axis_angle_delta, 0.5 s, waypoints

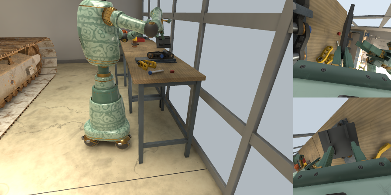R 490 -188 1110, 50 33 -80, -36 -76 -54, 51. L 499 -76 1083, 4 -86 -50, -21 -50 84, 8. Base. Camera -269 -1551 1281, 37 82 -44, 91 -41 2

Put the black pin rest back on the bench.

right position: 0.3 0.1 0.3; rotation: -0.53 -0.67 0.52 2.3
left position: -0.2 -0.6 -0.2; rotation: -0.88 -0.01 -0.48 1.6; gripper: 0.0
base: 0.0 0.0 0.0
